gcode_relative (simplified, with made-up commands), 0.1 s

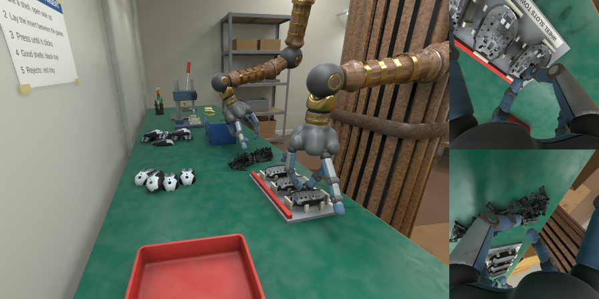R 292 -283 94, -45 15 -88, -77 43 46, 23, tips 0 -21 179, 146 0 157, 0 21 179, -146 0 158. L 290 160 88, 3 -5 -100, -100 4 -3, 15, tips 0 18 179, 140 0 163, 0 -17 179, -140 0 163. Camera 651 644 401, -23 -91 -35, -97 25 -1

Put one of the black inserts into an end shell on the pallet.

T1 G91 G1 X-0.8 Y-0.7 Z-2.0 A1.4 B2.2 C3.3 S23.3
T2 G91 G1 X-0.5 Y-0.8 Z-5.4 A-0.1 B0.3 C0.7 S11.6
